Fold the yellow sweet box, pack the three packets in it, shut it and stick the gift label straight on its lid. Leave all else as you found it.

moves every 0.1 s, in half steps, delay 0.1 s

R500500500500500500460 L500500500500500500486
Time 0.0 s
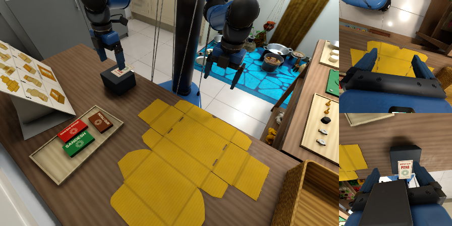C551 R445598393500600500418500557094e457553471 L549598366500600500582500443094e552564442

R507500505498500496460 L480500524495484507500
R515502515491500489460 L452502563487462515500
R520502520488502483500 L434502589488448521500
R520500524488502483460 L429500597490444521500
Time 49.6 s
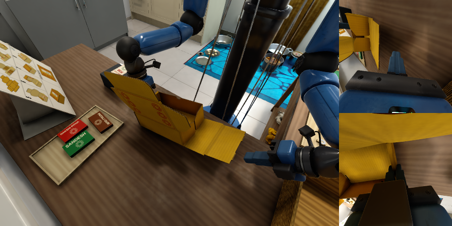C551 R482625360524595481425530558009e526571426 L559617299445572542556569455000e613570353

L443518549525500531500
R502502502502500502500 L435502552521500529500
R506502499507500509500 L460490532515500520500
R508504497512500514500 L491484507508500511500
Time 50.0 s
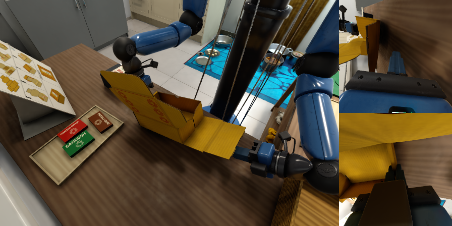C551 R481625360526594480425533558009e525571426 L547620309432550553540586469000e611570350

R509506493517500520500
R511508492520500523500 L498498500
R511512492520500523500 L489500508500500498500
R509514493517500520500 L482498513499500496540
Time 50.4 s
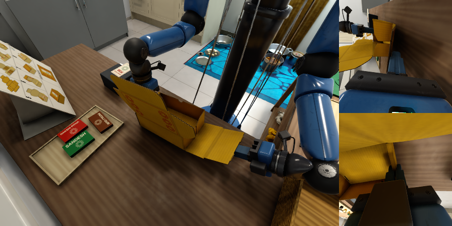C551 R483625359510599492422513561009e526571426 L547619309430547554537588471000e611570350

R507516495512500514500 L475496520497500496540
R506516497507500509500 L467492525497500496540
L462490528500500498540
L458490531500500500540
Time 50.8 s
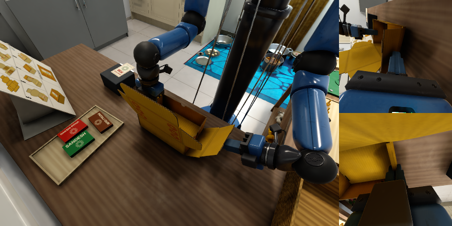C551 R484625358500600500421500561009e527571425 L541617314432550553539587469001e611570354

L458496531498500498540
L458502531497500496535
L452510533495500491500
L449514538490500485500
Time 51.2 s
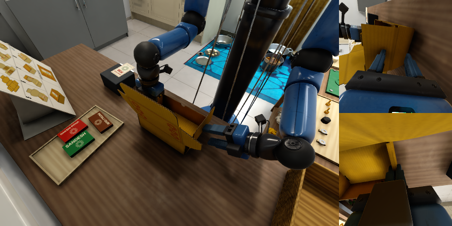C551 R484625358500600500421500561009e527571425 L532617321433552552541585468057e611571357

L456514533483500478496
L469516523477500471491
L480520513473502466500
L489522506470502462482
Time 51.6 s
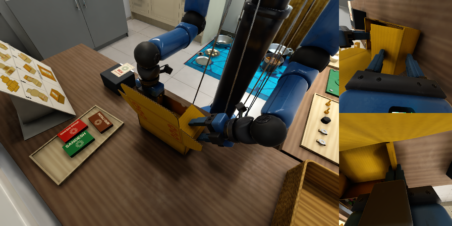C551 R484625358500600500421500561009e527571425 L524620327444571543556571457058e611571360

L496524501470500460500
L500528498470498460483
L501538496470500462500
L500548498472500464496
